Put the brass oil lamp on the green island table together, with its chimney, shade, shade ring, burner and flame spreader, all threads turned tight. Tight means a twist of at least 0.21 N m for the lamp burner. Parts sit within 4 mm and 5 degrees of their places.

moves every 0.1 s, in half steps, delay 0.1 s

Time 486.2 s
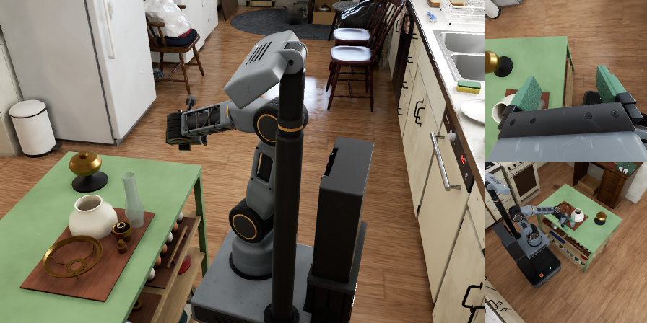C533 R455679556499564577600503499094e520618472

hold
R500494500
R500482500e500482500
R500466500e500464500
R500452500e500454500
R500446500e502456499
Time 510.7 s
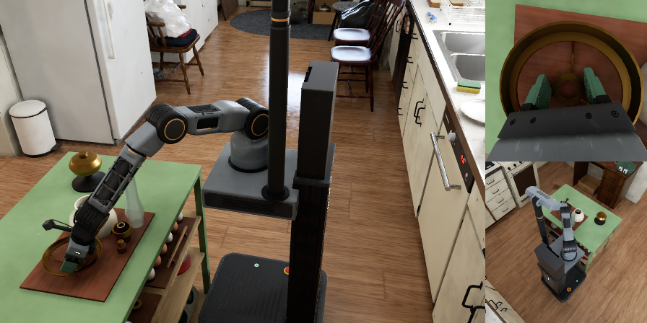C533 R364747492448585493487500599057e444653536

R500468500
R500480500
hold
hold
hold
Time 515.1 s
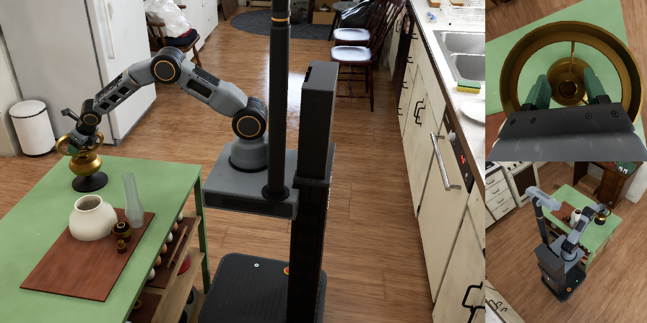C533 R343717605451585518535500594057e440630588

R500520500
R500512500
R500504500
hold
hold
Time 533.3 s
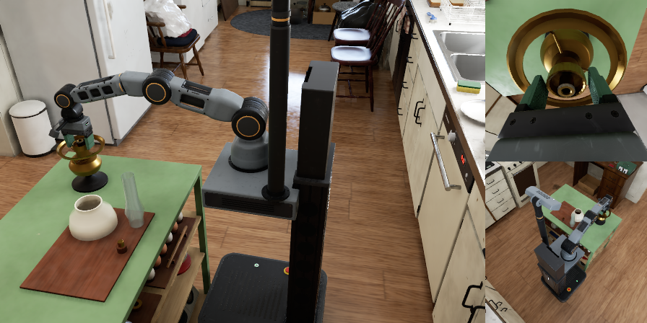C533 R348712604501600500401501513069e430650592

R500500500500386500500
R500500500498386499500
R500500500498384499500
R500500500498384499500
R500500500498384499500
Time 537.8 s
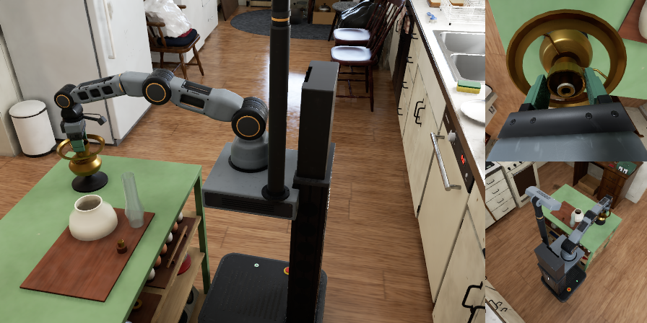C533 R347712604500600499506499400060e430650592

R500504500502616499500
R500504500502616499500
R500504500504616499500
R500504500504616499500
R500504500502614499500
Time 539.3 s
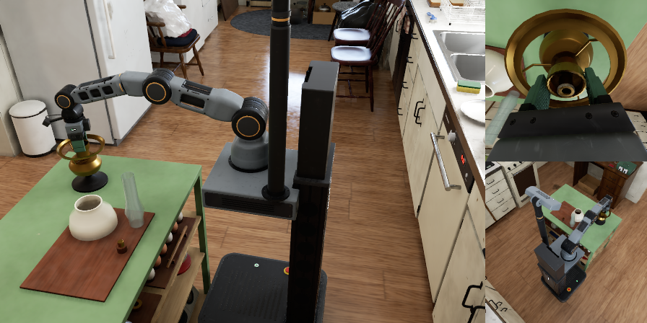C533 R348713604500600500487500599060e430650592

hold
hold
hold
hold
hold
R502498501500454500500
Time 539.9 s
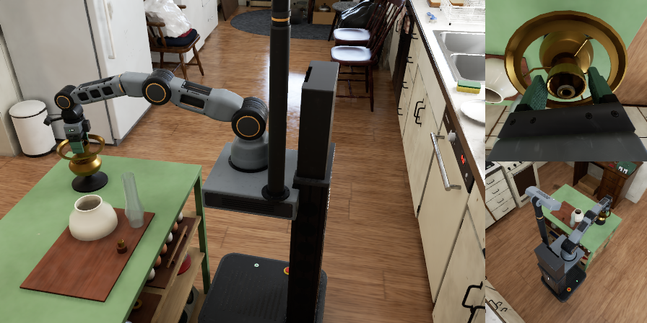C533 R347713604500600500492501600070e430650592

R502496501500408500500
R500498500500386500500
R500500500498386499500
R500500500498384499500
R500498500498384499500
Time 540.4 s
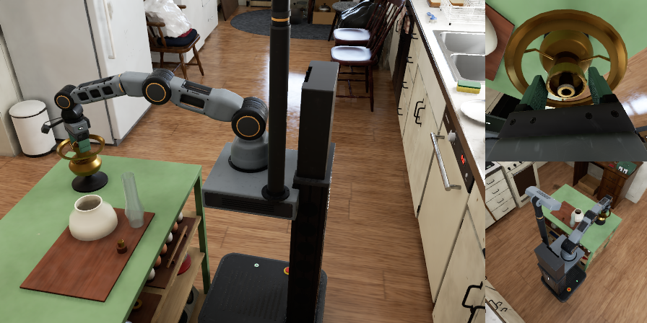C533 R348713604500600500428500569070e430650592

R500498500500386500500
R500500500500386500500
R500500500498384499500
R500500500498384499500
R500500500498386499500
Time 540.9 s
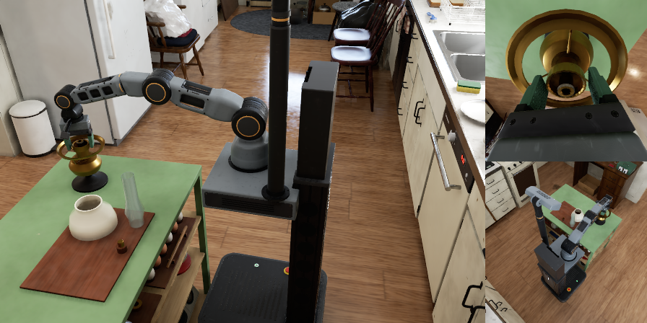C533 R348713604500600500404500472070e430650592

R502500501498386499500
R500500500498384499500
R500500500498384501500
R500500500498386501500
R502500501500386500500
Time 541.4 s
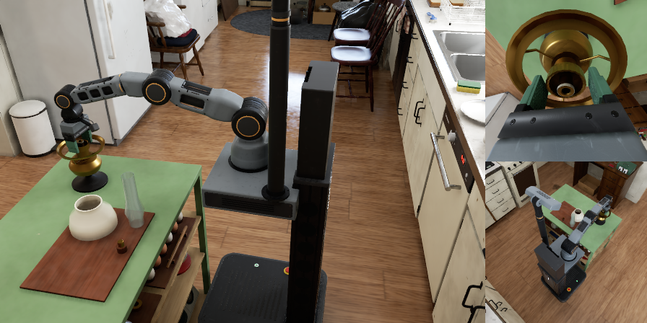C533 R348713603500600499476499403070e430650592

R500500500500384500500
R500500500500384500500
R500500500498386499500
R500500500498386499500
R500500500498384499500
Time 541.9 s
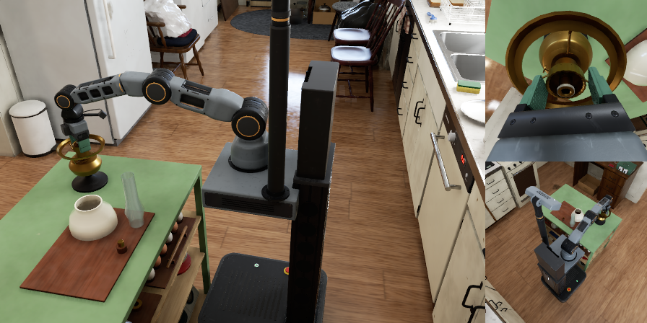C533 R348713604501600500572499430070e430650592

R500500500499384502500
R500500500499384502500
R500500500500386500500
R500500500498386499500
R500500500498384499500
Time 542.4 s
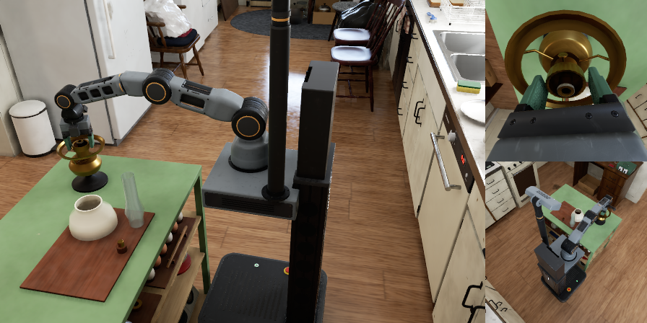C533 R348713604500600500596500527070e430650592

R499498502500384500500
R500500500500392500500
R500500500498432499500
R500500500498474499500
hold
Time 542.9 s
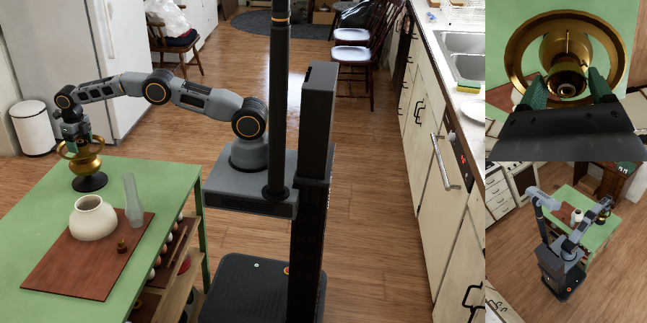C533 R348713603501600500537500593070e430650592

hold
R500500500500502500491
hold
hold
hold
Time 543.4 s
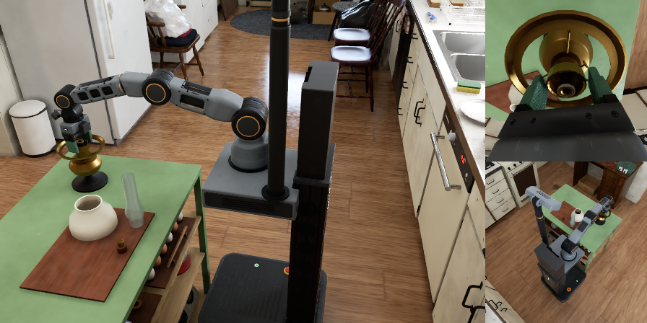C533 R348713604501600500536500593070e430650592

R500500500500500500491
hold
R500500500500506500491
R500502500502546501500
R500502500502588501500
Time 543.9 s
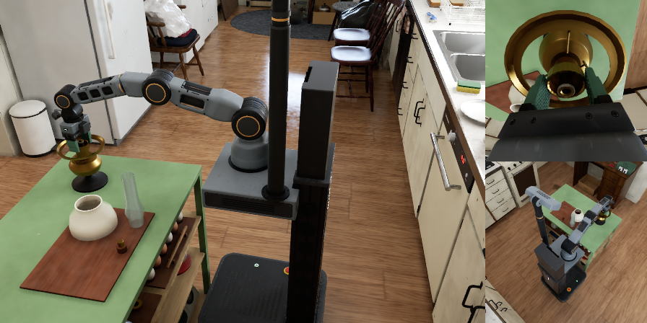C533 R348713604501600500537500593060e430650592

R500502500502610501500
R500502500502614499500
R500502500502616499500
R502502501502616499500
R502502501502616499500
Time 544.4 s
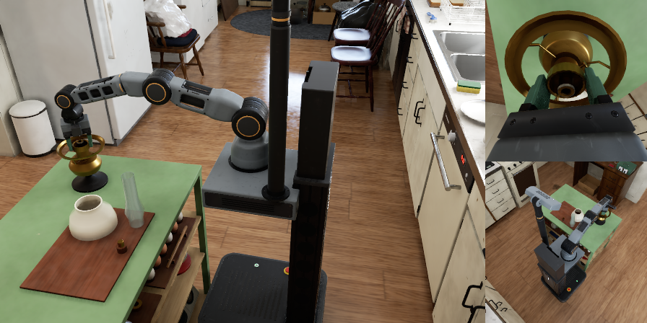C533 R348713604500600499597500526059e430650592

R502502501502616499500
R500502500501616498500
R500502500501614498500
R501502498501614498500
R501502498501616498500
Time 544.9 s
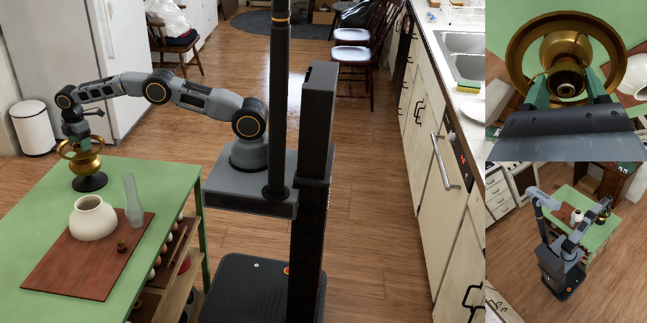C533 R348713604500600500571500430059e430650592

R500502500501616498500
R500502500501616498500
R500502500502616499500
R500504500502616499500
R500504500502614499500
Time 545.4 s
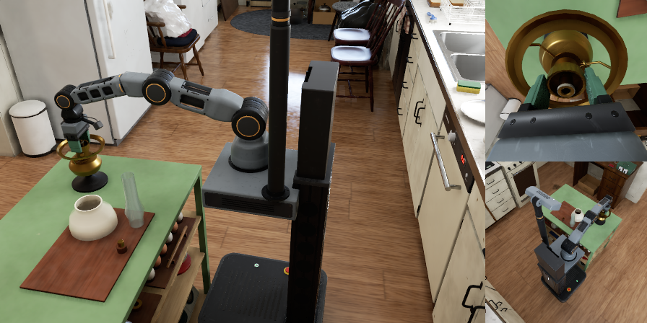C533 R348713604501600499474499403059e430650592

R502504501502614499500
R502504501502616499500
R502504501503616497500
R500504500503614497500
R500504500503614497500
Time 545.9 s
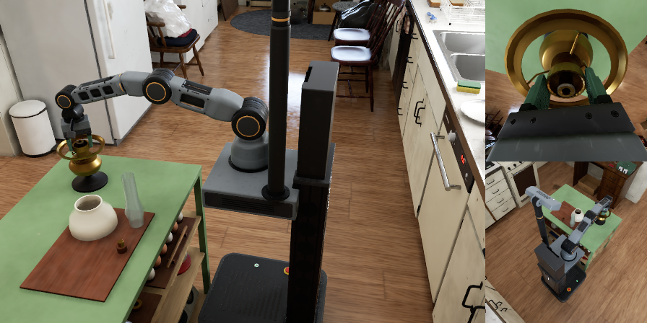C533 R348713604499600499404499474059e430650592

R500502500503616497500
R500502500501616498500
R501502498501616498500
R501502498501616498500
R500502500501614498500
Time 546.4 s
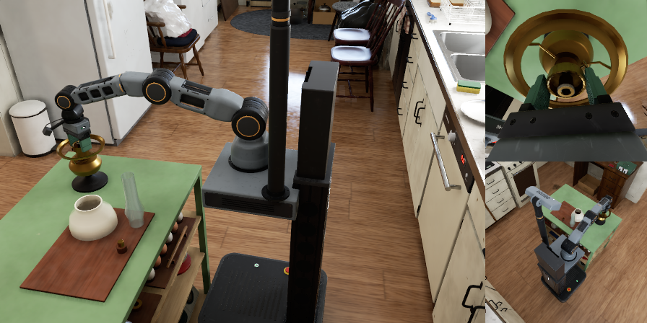C533 R348713604500600500429500570059e430650592

R500502500501606498510
R500502500500570500500
hold
hold
hold
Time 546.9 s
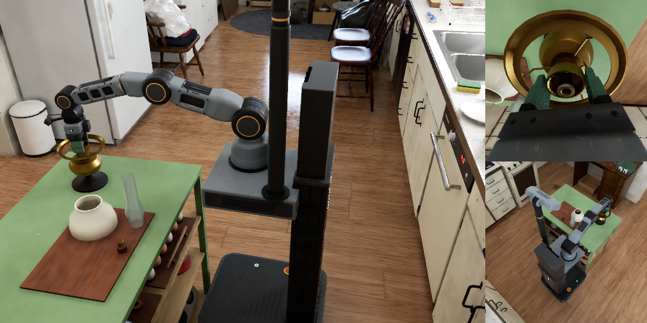C533 R348713604500600499493501600059e430650592

R500500500
hold
hold
R500498500500454500500
R500498500500408500500
R500498500500386500500
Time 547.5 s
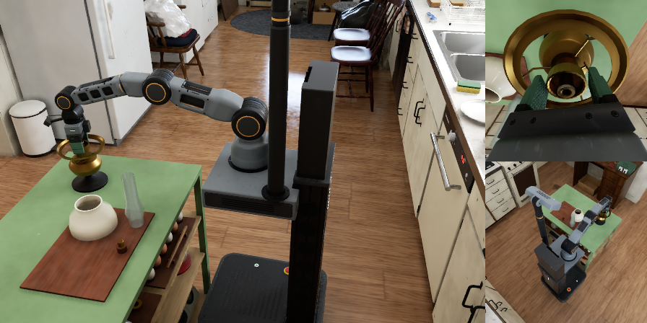C533 R348714604500600499481501598069e430650592

R500498500500384500500
R500498500498384499500
R500500500498386499500
R500500500498386501500
R502500501498384501500
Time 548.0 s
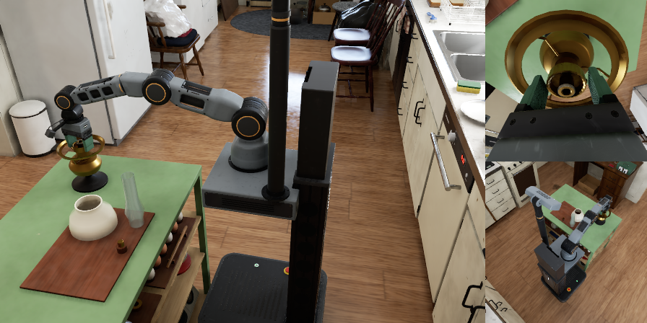C533 R348713603500600500406500534069e430650592

R502500501498384499500
R499502502500386500500
R498500499500386500500
R500498500498384499500
R500500500498384499500
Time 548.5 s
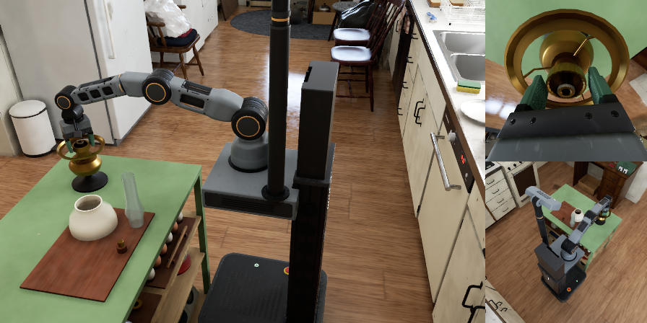C533 R348713604500600500423500436069e430650592

R500500500498384501500
R502500501498386501500
R502500501500386500500
R500500500500384500500
R498500499500384500500
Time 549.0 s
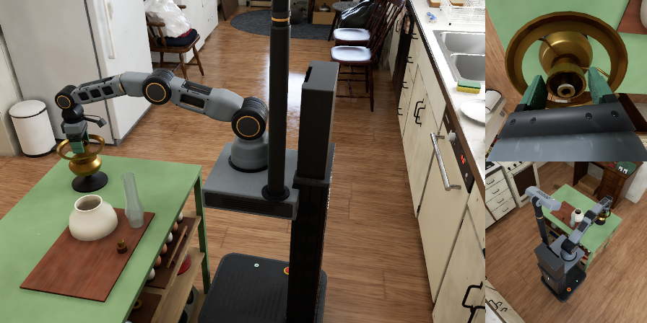C533 R348713604500600499517499401069e430650592

R500500500498386501500
R500500500498386499500
R500500500498384499500
R500500500500384500500
R502500501499384502500
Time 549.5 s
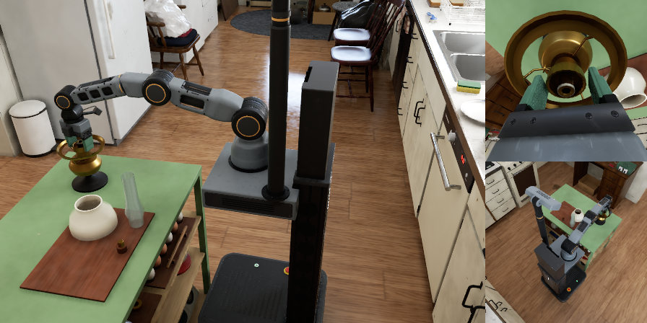C533 R348713603501600499594499465069e430651592

R500500500498384501500
R500500500498386499500
R500500500500386500500
R500498500499384502500
R500498500498392501500
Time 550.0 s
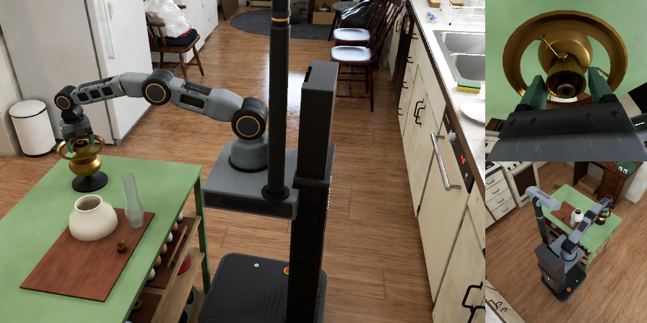C533 R348713604501600500577499564069e430650592

R499500502498432499500
R500502500500474500500
R500500500
hold
hold
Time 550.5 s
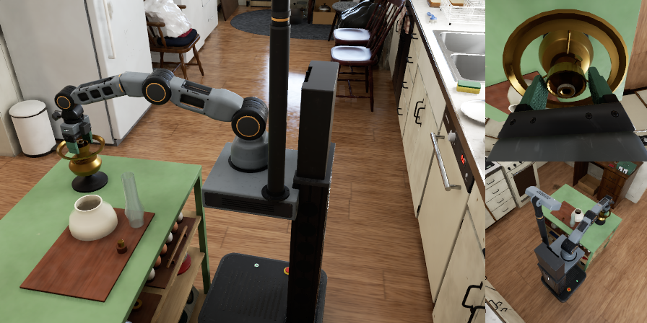C533 R348713603500600500535500594069e430650592

hold
R500500500500500500491
hold
hold
R500500500500500500491
R500500500500500500491
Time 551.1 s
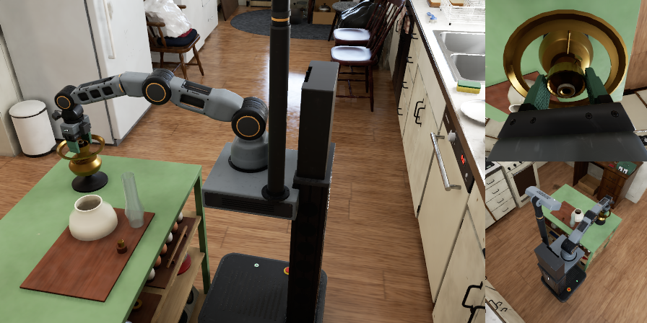C533 R348713604500600500535500593059e430650592

hold
R500502500
R500508500500500500491
R500510500500524500500
R500510500500564500500
R500510500500596500500
R500510500501606498500
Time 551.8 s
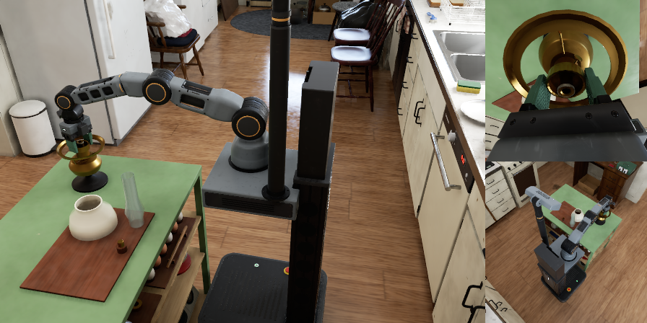C533 R348713604500600500561500579059e430650592

R500510500501608498500
R500510500501608498500
R500510500501608498500
R502510501502608499500
R502510501501610498500
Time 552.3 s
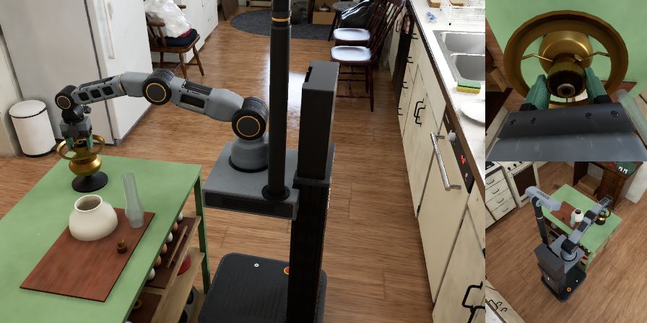C533 R348713604500600499600500495059e430650592

R502510501501610498500
R502510501501608498500
R502510501501608498500
R502510501501608498500
R502510501501608498500
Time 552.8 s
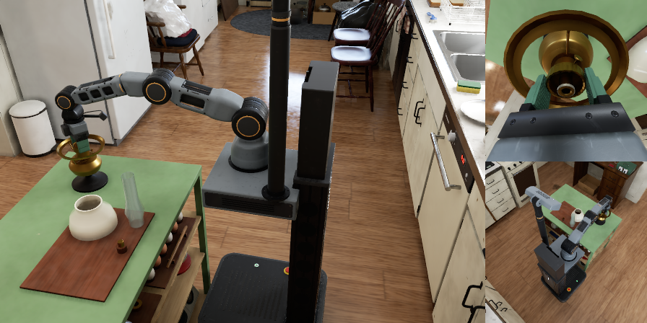C533 R347713604499600499552500415059e430650592

R502510501501608498500
R502510501501608498500
R502510501501610498500
R502510501501610498500
R502510501501608498500
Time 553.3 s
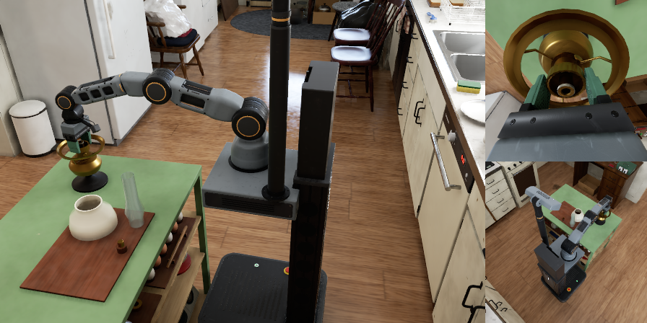C533 R347714604499600499459499409059e430649592

R502510501501608498500
R502510499501608498500
R502510499501610498500
R502510499499588498500
R500510500499546498500
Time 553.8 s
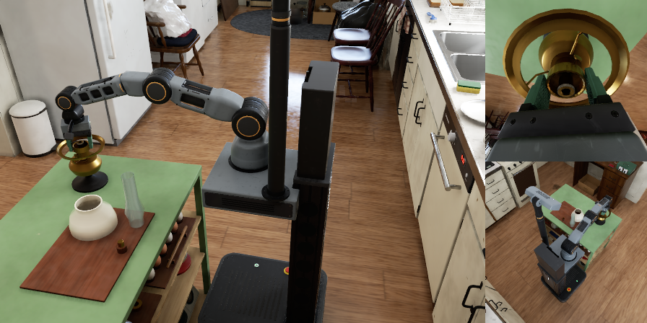C533 R348714603499600500402499480059e430649592

hold
R502510501501506498500
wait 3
R502510501499504498515
hold
hold
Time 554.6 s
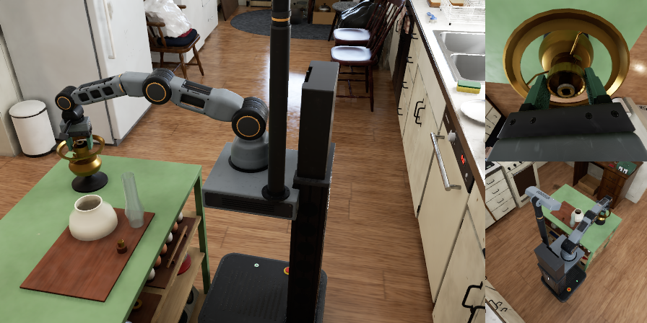C533 R348714603499600500401499490059e430650592

hold
hold
R499502502500504500500
hold
R500500500
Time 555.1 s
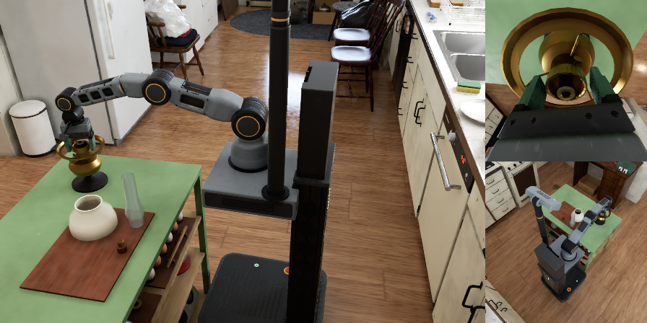C533 R348715604500600499400500491074e430650592

hold
hold
hold
R498470501
R497442503503500503491
R495426511512500508500
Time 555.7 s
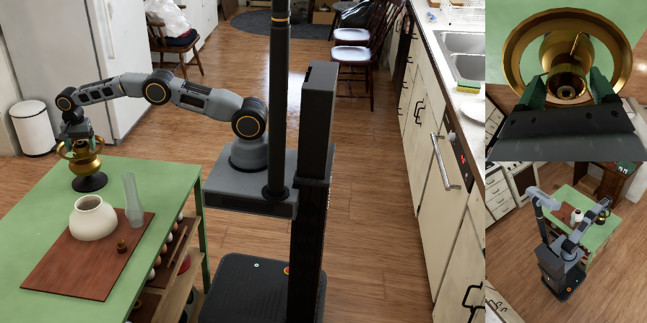C533 R348713604500600499400500492074e430650592

R502432515522498511500
R536454499525494501491
R579478476526488491491
R596488460528482490491
R591488455529478494491
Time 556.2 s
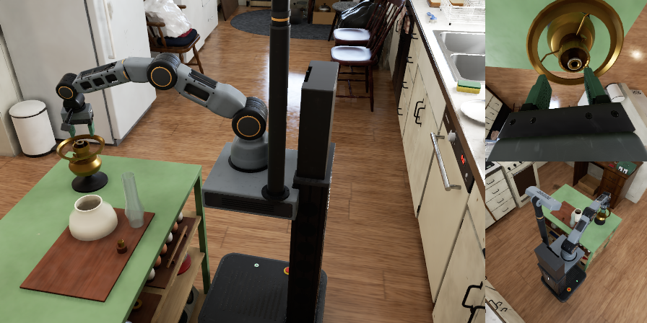C533 R355699603498599516401500487056e438632588

R575486452527472500491
R561486450526470504491
R548486446521468506500
R539486441519466508500
R531486439515466511500
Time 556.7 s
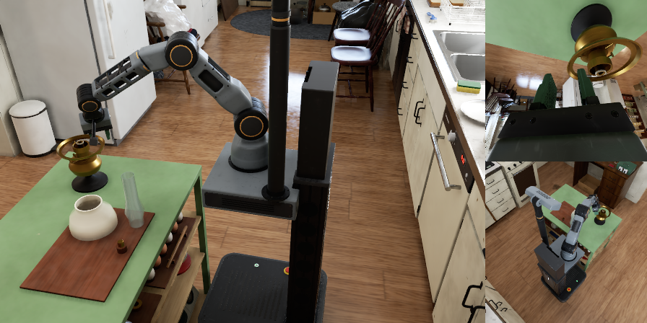C533 R373696591489592538407504464038e454614578

R526486435513466512500
R521488431511464512500
R518488428509464513500
R517488424507464512500
R518486420505462512500
